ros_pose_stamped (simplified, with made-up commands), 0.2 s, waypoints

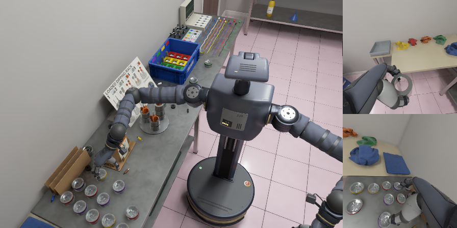R 564 -480 250, 12 12 -99, 79 -61 2, 80, tips 15 -1 125, 24 94 126, 7 95 126, -10 40 66, -21 39 59. L 584 331 309, 9 -48 -87, -98 -20 1, 56, tips 15 -11 125, 23 -83 125, 6 -82 125, -10 -43 56, -22 -41 51. Base. Camera 985 68 1305, -61 -29 -74, -39 92 -4
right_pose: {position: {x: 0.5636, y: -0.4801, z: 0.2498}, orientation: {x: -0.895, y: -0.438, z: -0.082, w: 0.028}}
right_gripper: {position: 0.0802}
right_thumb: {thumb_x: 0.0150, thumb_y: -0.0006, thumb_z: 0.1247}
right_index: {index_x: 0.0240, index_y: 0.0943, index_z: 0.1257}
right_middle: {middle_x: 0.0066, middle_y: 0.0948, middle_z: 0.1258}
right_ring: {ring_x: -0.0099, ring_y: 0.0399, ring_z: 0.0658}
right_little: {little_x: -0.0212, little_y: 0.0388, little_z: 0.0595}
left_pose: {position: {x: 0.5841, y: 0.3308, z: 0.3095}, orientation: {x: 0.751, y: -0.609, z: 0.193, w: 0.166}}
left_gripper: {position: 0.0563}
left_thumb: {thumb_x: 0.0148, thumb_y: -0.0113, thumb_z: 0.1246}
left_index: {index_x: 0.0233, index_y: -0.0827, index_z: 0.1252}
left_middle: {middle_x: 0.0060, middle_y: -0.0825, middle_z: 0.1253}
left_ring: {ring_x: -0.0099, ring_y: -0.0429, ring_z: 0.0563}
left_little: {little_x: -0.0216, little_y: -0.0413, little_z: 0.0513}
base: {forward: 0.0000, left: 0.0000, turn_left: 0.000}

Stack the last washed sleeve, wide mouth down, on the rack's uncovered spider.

right_pose: {position: {x: 0.5583, y: -0.4803, z: 0.2529}, orientation: {x: -0.894, y: -0.438, z: -0.085, w: 0.027}}
right_gripper: {position: 0.0804}
right_middle: {middle_x: 0.0066, middle_y: 0.0947, middle_z: 0.1258}
right_ring: {ring_x: -0.0100, ring_y: 0.0399, ring_z: 0.0658}
right_little: {little_x: -0.0209, little_y: 0.0388, little_z: 0.0595}
left_pose: {position: {x: 0.5787, y: 0.3308, z: 0.3135}, orientation: {x: 0.751, y: -0.609, z: 0.195, w: 0.164}}
left_gripper: {position: 0.0417}
left_thumb: {thumb_x: 0.0176, thumb_y: -0.0445, thumb_z: 0.1174}
left_index: {index_x: 0.0219, index_y: -0.0658, index_z: 0.1232}
left_middle: {middle_x: 0.0060, middle_y: -0.0644, middle_z: 0.1211}
left_ring: {ring_x: -0.0101, ring_y: -0.0431, ring_z: 0.0561}
left_little: {little_x: -0.0208, little_y: -0.0406, little_z: 0.0519}
base: {forward: 0.0033, left: 0.0000, turn_left: -0.008}
